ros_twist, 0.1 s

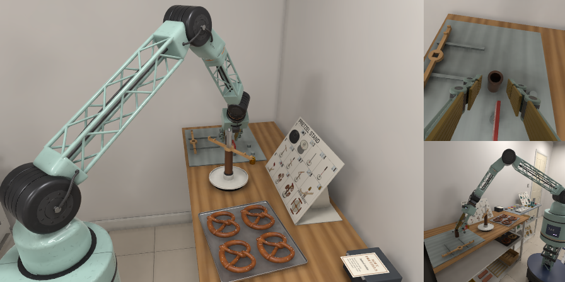R 837 -623 86, 60 0 -80, 0 -100 -1, 60. Base. Camera -647 -336 862, 88 -11 -47, -14 -99 -2

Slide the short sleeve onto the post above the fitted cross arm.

twist: {linear: {x: 0.047, y: 0.003, z: -0.064}, angular: {x: 0.00, y: 0.00, z: 0.00}}
gripper: {position: 0.060}
cmd_vel: {linear: {x: 0.000, y: 0.000}, angular: {z: 0.00}}
